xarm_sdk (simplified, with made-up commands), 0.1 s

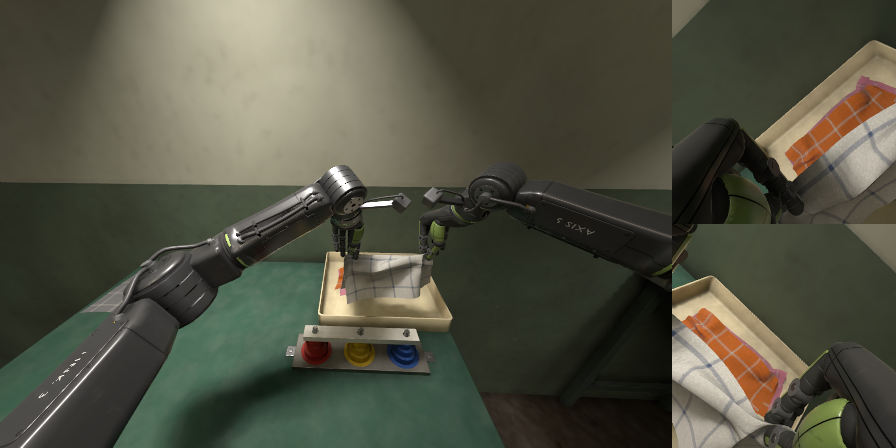R 582 -198 1007, -1 7 -100, 97 23 1, 0, tips 15 34 123, 21 47 125, 7 51 125, -13 47 122, -28 49 109. L 581 -23 998, 0 -2 -100, -99 11 0, 0, tips 10 -54 116, 20 -37 120, 4 -61 125, -13 -47 121, -28 -48 109. Base. Camera 115 2 1306, 90 4 -44, 4 -100 0
right.set_servo_cartesian([582.2, -197.7, 1006.6, 179.7, -3.9, 103.2])
right.set_gripper_position(0)
right.move_thumb(14.9, 34.5, 123.4)
right.move_index(21.1, 47.5, 124.7)
right.move_middle(7.3, 50.6, 125.0)
right.move_ring(-12.7, 46.6, 121.5)
right.move_little(-28.1, 48.7, 109.4)
left.set_servo_cartesian([580.6, -23.5, 997.6, 179.9, -1.0, -96.1])
left.set_gripper_position(0)
left.move_thumb(10.4, -53.6, 116.2)
left.move_index(19.7, -36.6, 119.8)
left.move_middle(3.7, -61.4, 125.1)
left.move_ring(-12.7, -47.0, 121.4)
left.move_little(-27.6, -48.5, 109.3)
base.move(0.0, 0.0, 0.0)

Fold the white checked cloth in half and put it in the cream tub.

right.set_servo_cartesian([582.2, -197.8, 1002.8, 179.7, -3.9, 103.2])
right.move_thumb(19.5, 70.9, 105.0)
right.move_index(17.8, 25.6, 112.6)
right.move_middle(5.3, 40.0, 119.5)
right.move_ring(-12.7, 47.2, 121.5)
right.move_little(-27.9, 49.5, 109.4)
left.set_servo_cartesian([580.2, -23.1, 993.9, 179.9, -1.1, -96.0])
left.move_thumb(18.4, -69.3, 106.8)
left.move_index(17.9, -27.0, 113.7)
left.move_middle(4.7, -52.3, 120.5)
left.move_ring(-12.7, -46.9, 121.4)
left.move_little(-27.5, -48.4, 109.3)
base.move(-0.1, 0.0, 0.0)
